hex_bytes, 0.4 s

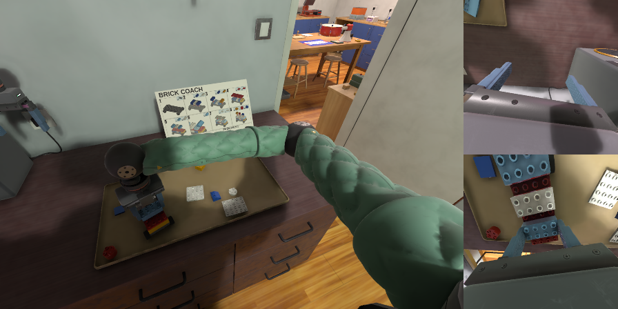R -249 525 335, 0 100 0, 78 0 62, 62. L -651 346 506, 0 100 0, -98 0 -21, 110. Camera 608, 0 66 75, 100 -1 0

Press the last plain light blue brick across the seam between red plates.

80C80384D80080080084D800802801800800800000
